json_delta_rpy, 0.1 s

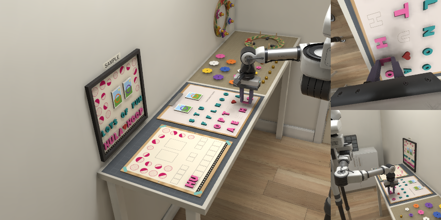R 565 -273 29, -1 0 -100, 100 1 -1, 29. Base. Camera 135 1134 929, 44 -72 -54, -87 -48 -7

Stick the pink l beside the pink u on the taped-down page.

{"arm": {"position": {"x": 0.6, "y": 16.7, "z": 5.3}, "grip": 0.21}}
